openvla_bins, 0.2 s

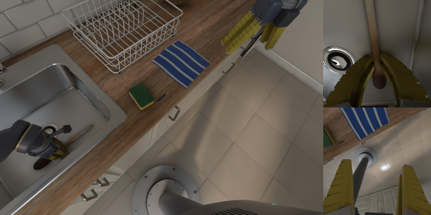R 253 -183 485, -11 41 91, 96 -18 20, 110. L -445 184 698, -11 41 91, 70 68 -22, 17. Camera 1495, 11 -41 -91

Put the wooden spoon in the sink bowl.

128 128 128 128 128 128 255 128 128 128 128 128 128 82
